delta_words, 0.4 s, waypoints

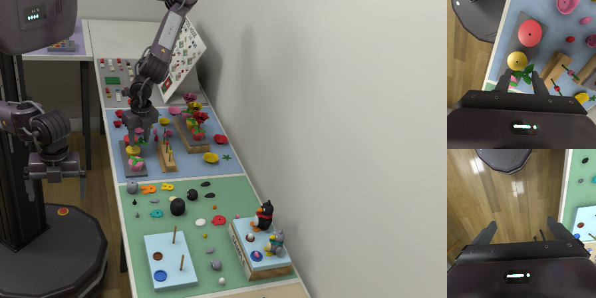R -297 802 804, 0 100 0, 97 0 26, 110. L -147 887 1189, 0 100 0, 79 0 61, 44. Base. Camera 975, 10 59 80, 99 -16 0

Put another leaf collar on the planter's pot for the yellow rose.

R right 0 L left 13 down 16 near 15 tipaway 0 close 2 B500500500
